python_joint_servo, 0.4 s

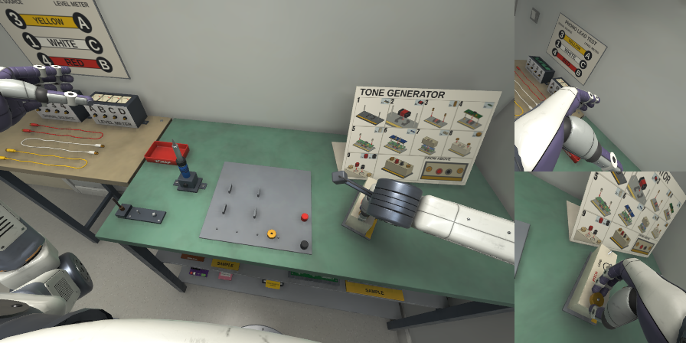R joints 58 55 -79 130 30 -98 100, 461 -229 930, 0 0 -100, 87 -49 0, 18, tips 15 29 124, 24 61 125, 6 63 126, -10 43 56, -22 42 50. L joints 17 33 46 140 53 -94 77, 443 401 1247, 76 -56 -33, -61 -79 -6, 96, tips 15 12 123, 21 -106 124, 4 -106 125, -13 -107 122, -28 -104 102. Torso joints 739. Base. Camera 127 13 1446, 64 10 -76, 15 -99 0
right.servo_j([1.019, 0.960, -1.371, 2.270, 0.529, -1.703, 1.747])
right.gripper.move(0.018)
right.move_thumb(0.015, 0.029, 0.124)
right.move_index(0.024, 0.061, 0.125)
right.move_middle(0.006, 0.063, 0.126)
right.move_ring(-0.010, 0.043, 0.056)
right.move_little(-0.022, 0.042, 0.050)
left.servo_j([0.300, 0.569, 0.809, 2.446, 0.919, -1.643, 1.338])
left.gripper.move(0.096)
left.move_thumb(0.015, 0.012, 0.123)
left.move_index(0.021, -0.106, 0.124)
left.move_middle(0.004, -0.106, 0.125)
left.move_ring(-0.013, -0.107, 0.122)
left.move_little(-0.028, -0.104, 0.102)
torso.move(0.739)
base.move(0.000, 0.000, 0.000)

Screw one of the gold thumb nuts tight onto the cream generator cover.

right.servo_j([1.024, 1.024, -1.378, 2.288, 0.531, -1.564, 1.604])
right.gripper.move(0.035)
right.move_thumb(0.015, 0.021, 0.124)
right.move_index(0.024, 0.072, 0.125)
right.move_middle(0.006, 0.071, 0.126)
right.move_ring(-0.010, 0.040, 0.060)
right.move_little(-0.022, 0.040, 0.055)
left.servo_j([0.300, 0.569, 0.809, 2.447, 0.919, -1.644, 1.339])
